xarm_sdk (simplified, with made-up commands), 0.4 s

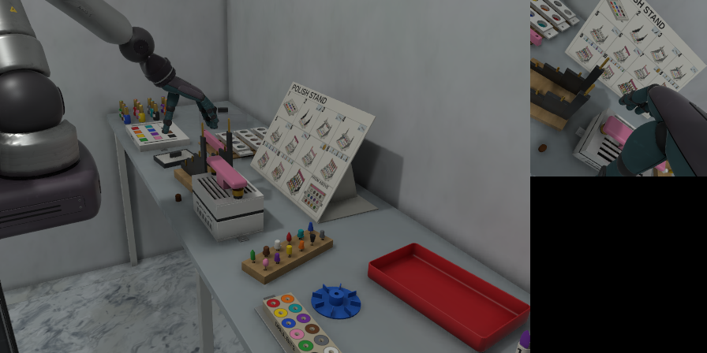R 423 229 231, 0 0 -100, 100 0 0, 96, tips 15 -12 123, 21 106 124, 4 106 125, -13 107 122, -28 104 102. Base. Camera 29 -867 599, 45 80 -40, 87 -49 1
arm.set_servo_cartesian([423.2, 229.1, 230.6, -179.9, 0.0, 89.9])
arm.set_gripper_position(850)
arm.move_thumb(14.9, -12.0, 123.1)
arm.move_index(21.1, 105.6, 124.2)
arm.move_middle(3.9, 106.3, 125.3)
arm.move_ring(-12.6, 106.7, 121.6)
arm.move_little(-28.2, 104.4, 102.2)
base.move(0.0, 0.0, 0.0)

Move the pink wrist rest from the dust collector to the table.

arm.set_servo_cartesian([423.1, 229.6, 230.1, -179.8, 0.1, 89.9])
base.move(53.2, -6.8, 0.1)
